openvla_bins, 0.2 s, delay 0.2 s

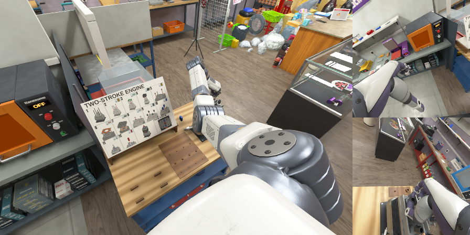R 196 -117 894, 0 68 73, 100 6 -5, 3, tips 19 34 107, 18 60 109, 6 45 63, -10 42 56, -22 42 51. L -575 320 113, 12 58 80, 70 52 -49, 96, tips 15 12 123, 21 -106 124, 4 -106 125, -13 -107 122, -28 -104 102. Base. Head -44 47. Camera 815, 0 -68 -73

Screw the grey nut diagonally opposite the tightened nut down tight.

128 127 129 128 75 71 31 128 128 128 129 127 128 128 128 132 128 126 132 129 128 130 128 128 128 128 128 128 255 128 128 128 128 128 128 128 128 128 128 128 128 128 128 128 128 128 128 128 128
